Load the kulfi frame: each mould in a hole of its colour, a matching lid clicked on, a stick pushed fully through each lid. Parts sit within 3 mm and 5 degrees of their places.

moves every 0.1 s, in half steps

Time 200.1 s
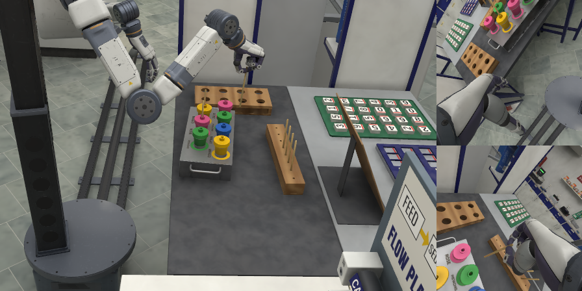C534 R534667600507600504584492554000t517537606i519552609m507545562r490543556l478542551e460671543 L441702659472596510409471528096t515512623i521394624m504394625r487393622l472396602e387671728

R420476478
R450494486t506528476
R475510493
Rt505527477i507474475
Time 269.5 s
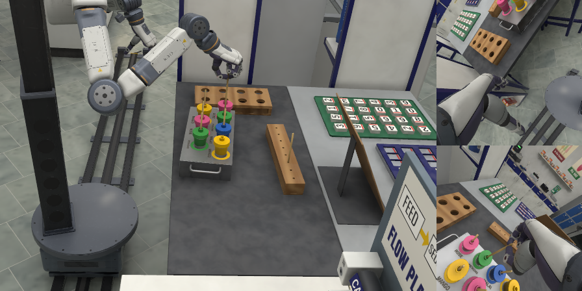C534 R522673596509600502597491522000t517537606i519552609m507545563r490544555l478542550e435669550 L439702687472596510409471528096t515512623i521394624m504394625r487393622l472396602e386671756

R500510500t505526480i506475478
R500512500t506528477i507474475
R500516500t506529476i507473474
R500524500
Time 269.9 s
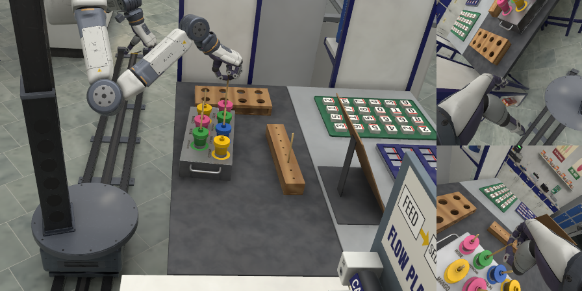C534 R522674597509600502597491523000t517538606i519553609m507545563r490544555l478542550e435670550 L439702687472596510409471528096t515512623i521394624m504394625r487393622l472396602e386671756

R499542498
R501560498
R500572500
R500576500
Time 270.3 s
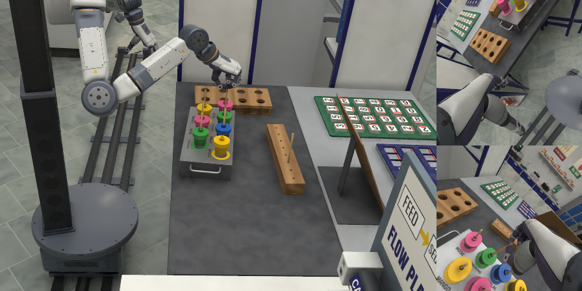C534 R522683596509600502597491522000t517538606i519553609m507545563r490544555l478542550e430672551 L439702687472596510409471528096t515512623i521394624m504394625r487393622l472396602e386671756

R500570500
R499558498
R500542500
R500530500
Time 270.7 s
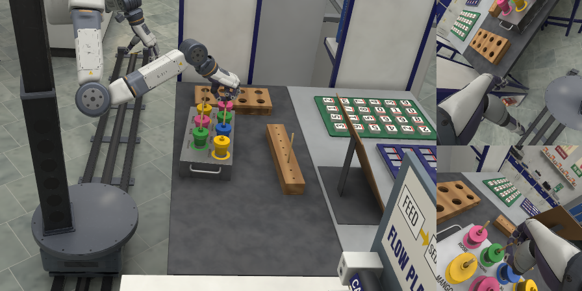C534 R522693596509600502597491522000t517538606i519553609m507545563r490544555l478542550e425674553 L439702687472596510409471528096t515512623i521394624m504394625r487393622l472396602e386671756

R500518500
hold
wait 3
Rt503516490i504483489
Rt500499500i500499500
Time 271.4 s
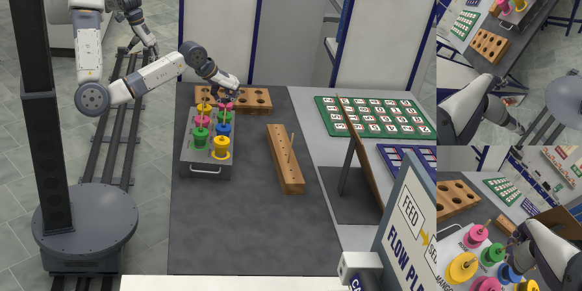C534 R522694596509600502597490522000t517538606i519553609m507545563r490544555l478542550e424674553 L439702687472596510409471528096t515512623i521394624m504394625r487393622l472396602e386671756

Rt500498500i500502500
Rt500496500i500504500
Rt500491501i499511499m500500502r500499502l500499501
Rt501493501i499509500m500499506r500497504l501498505
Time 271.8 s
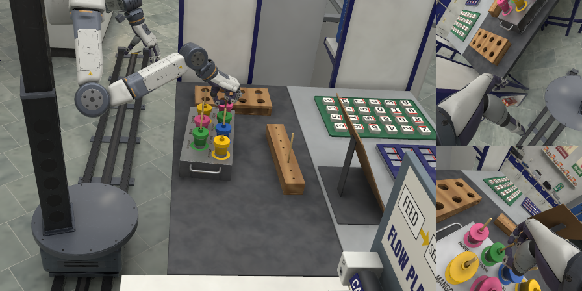C534 R522696596509600502597491522005t517532606i518560608m507545564r490543556l478541551e424674553 L439702687472596510409471528096t515512623i521394624m504394625r487393622l472396602e386671756

Rt500497500r500498506l500498504
Rm500500506r500499504l501498504
R502492499t500501500i500500499m499500506r500500502l500499504
R502478499r500500502
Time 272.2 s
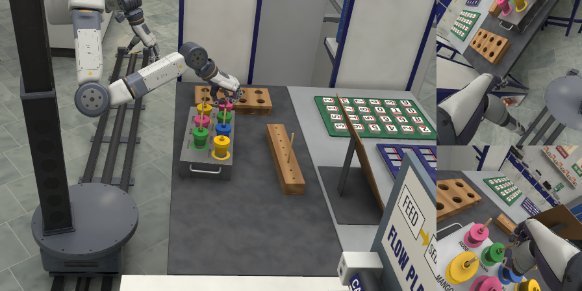C534 R522695596509600502597491522007t517531606i518563608m506544572r490541561l479539556e424674553 L439702687472596510409471528096t515512623i521394624m504394625r487393622l472396602e386671756

R503454497l500500503
R505432496r500500502
R521426485500502500500m500500501r500500502l501500502
R544442468501508502500r500500502
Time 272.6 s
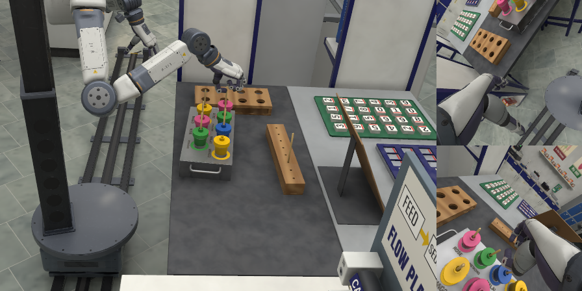C534 R525682594509600501597491521007t517531607i518563607m506543574r490541564l479539559e430671551 L439702687472596510409471528096t515512623i521394624m504394625r487393622l472396602e386671756

R568470450501514502500
R582498439500518500500r500499501
R588512433500518500500r500499501
R590518433500518500500
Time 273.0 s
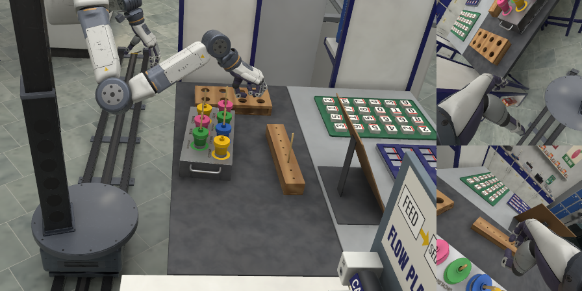C534 R541682582508600501599492510007t517531607i518563608m506543574r490540565l479539560e441668551 L439702687472596510409471528096t515512623i521394624m504394625r487393622l472396602e386671756

R590518433500518500500
R590520433499518498500
R592518432499520498500
R592518432499520498500
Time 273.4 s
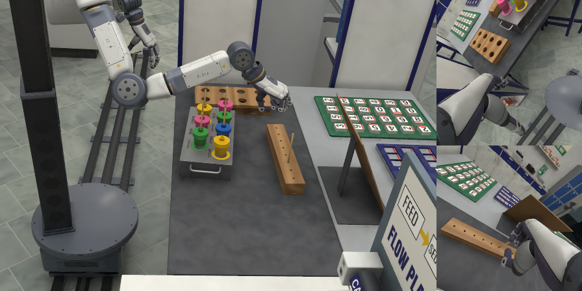C534 R559685569508600501600492497007t517531607i518563608m506543574r490540566l479539560e452665553 L439702687472596510409471528096t515512623i521394624m504394625r487393622l472396602e386671756

R583518437498518501500
R570516447498514501500
R552516463499510498500
R528522481
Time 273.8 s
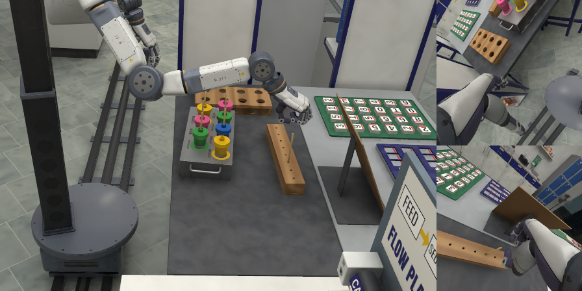C534 R571688559507600500599493488007t517531607i518563608m506543574r490540566l479539560e463660557 L439702687472596510409471528096t515512623i521394624m504394625r487393622l472396602e386671756

R510520493499502498500
R501512498
hold
hold
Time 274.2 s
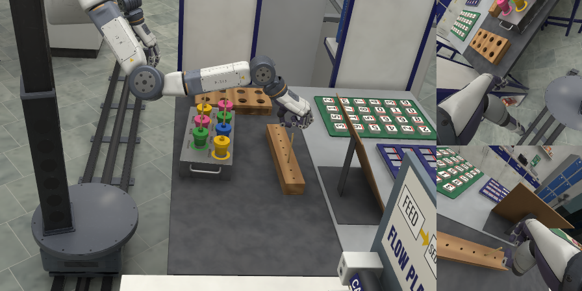C534 R572690559508600500599492488007t517531607i518563608m506543574r490540566l479539560e463660558 L439702687472596510409471528096t515512623i521394624m504394625r487393622l472396602e386671756

hold
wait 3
R503508503
R504516507498500501500
R504522507
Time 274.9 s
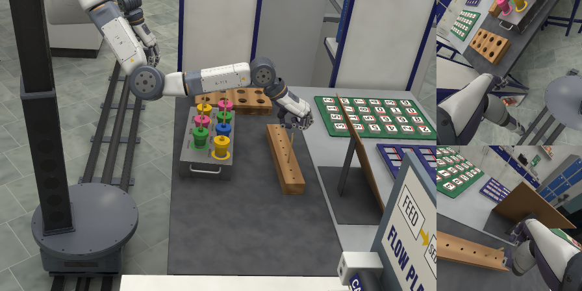C534 R572692559508600499599492488007t517531607i518563608m506543574r490540566l479539560e463660559 L439702687472596510409471528096t515512623i521394624m504394625r487393622l472396602e386671756

R501520504
hold
hold
R500500500
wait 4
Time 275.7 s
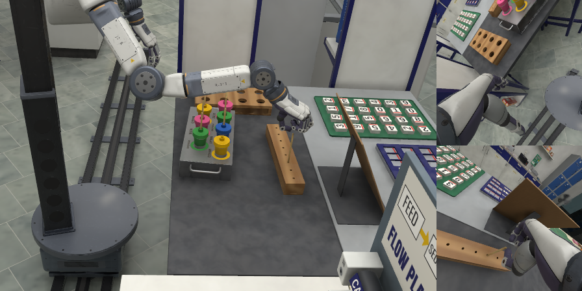C534 R573695560508600499599492488007t517531607i518563608m506543574r490540566l479539560e463661559 L439702687472596510409471528096t515512623i521394624m504394625r487393622l472396602e386671756

R500512500
R500526500
R500536500500502500500
R500532500
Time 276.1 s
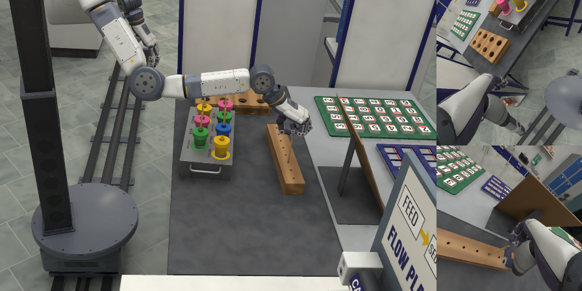C534 R573699560508600499599492488007t517531607i518563608m506543574r490540566l479539560e463662560 L439702687472596510409471528096t515512623i521394624m504394625r487393622l472396602e386671756

R500520500
hold
hold
R500500500t500505500i500495501
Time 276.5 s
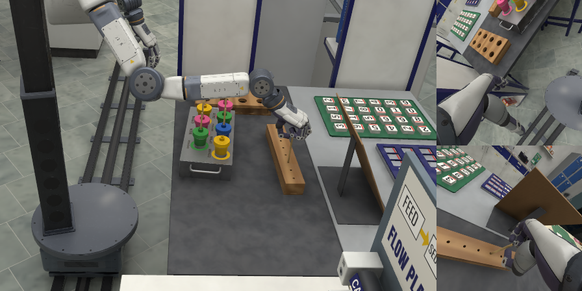C534 R573701560508600499599492487007t517531607i518563608m506543574r490540566l479539560e463662561 L439702687472596510409471528096t515512623i521394624m504394625r487393622l472396602e386671756

hold
Ri500495500
Ri501494500
Ri501494500
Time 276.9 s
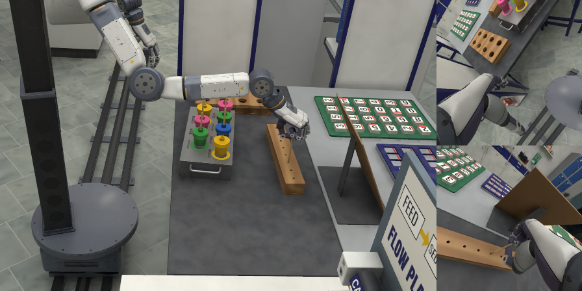C534 R573701560508600499599492487000t517536607i519557609m506543574r490540566l479539560e463662561 L439702687472596510409471528096t515512623i521394624m504394625r487393622l472396602e386671756

Rt500501500i501494500
Rt500502500i500495499
Rt501504497i501494496
Rt502516489i503484488m500500498r500500498l500500498
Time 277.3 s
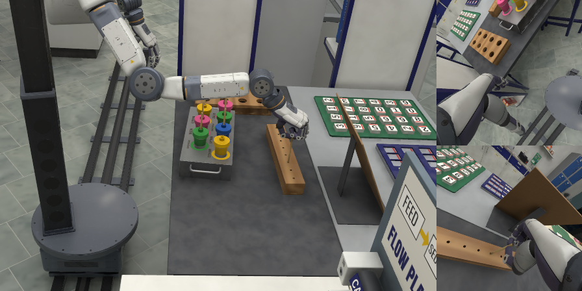C534 R573701560508600499599492487000t518537606i519553608m506543574r490540566l479539560e463662561 L439702687472596510409471528096t515512623i521394624m504394625r487393622l472396602e386671756

Rt504525480i506477479m500500497r500500497
R500498500t505527478i507475477m500500497l501500497
R500484500t505528478i507473476m500500497r500500497
R500466500t504527479i506474477m500500497r500500497l501501497
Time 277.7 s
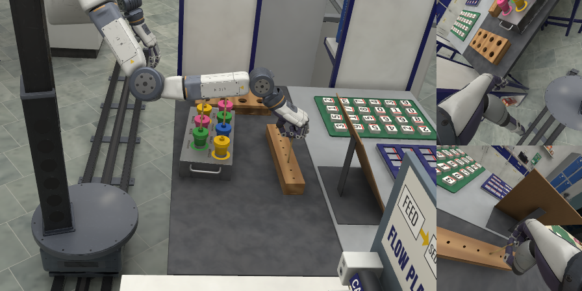C534 R573700560508600499599492487000t518538606i519553608m506544570r490540562l479539557e463662561 L439702687472596510409471528096t515512623i521394624m504394625r487393622l472396602e386671756

R500444500t504523483i506477481m500500497
R498430499t503519486i505479484m500500497r500500497l500500498
R492424500t503515490i504483488m500500497l500500498
R481426500t502513491i503485490m500500497r500501497l500500498
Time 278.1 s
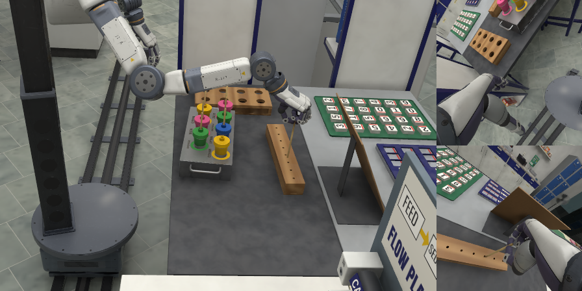C534 R572686560508600498599492487000t518538606i519553608m506544566r491540559l479539554e464660558 L439702687472596510409471528096t515512623i521394624m504394625r487393622l472396602e386671756

R458436498m500500497l500501498
R432448498t502514491m500500497l500501498
R408458499t502516490i503484489m500501498r499501498
R393460499t503519488i504482486r499501499l500501499
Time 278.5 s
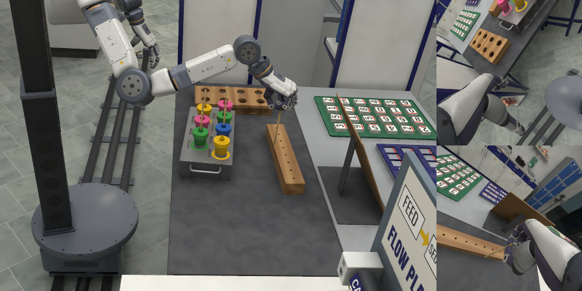C534 R557676560508600498599491487000t518537606i519552608m506544563r490541557l479541552e456661551 L439702687472596510409471528096t515512623i521394624m504394625r487393622l472396602e386671756

R387464499t503521485i505479483m500501499
R386464497t504524482i506477480r500502499l500501499e420518472
R386466497t504526479i506475477
R387466499t505529476i507474474
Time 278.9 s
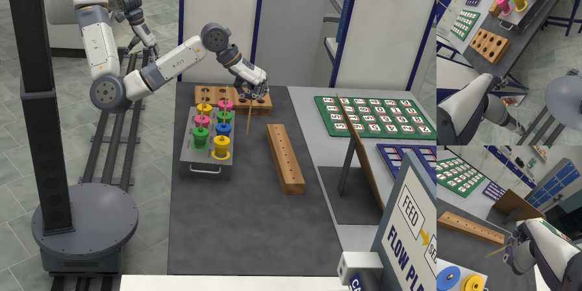C534 R535668559509600498599491487000t517538606i519553608m506545562r490543556l478542551e440664545 L439702687472596510409471528096t515512623i521394624m504394625r487393622l472396602e386671756

R397468498
R413476497i507473474
R443494499
R473510500
